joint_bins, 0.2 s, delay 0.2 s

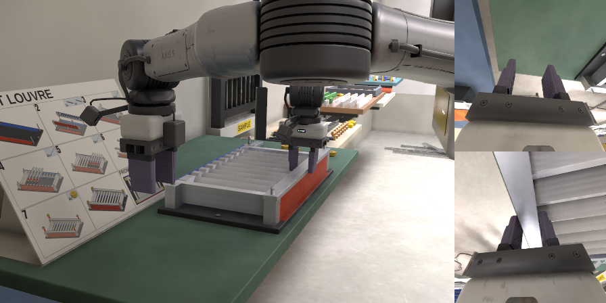R joints 92 37 -108 131 80 -77 12, 359 -116 75, 0 0 -100, 99 -11 0, 33. L joints 103 58 -109 102 96 -81 36, 520 341 151, 0 0 -100, -11 -99 0, 48. Torso joints 271. Base. Camera 199 1008 365, 29 -93 -23, -95 -30 2

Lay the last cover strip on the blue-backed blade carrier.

131 129 131 129 133 126 127 107 128 128 128 128 128 128 128 129 128 128 128 128
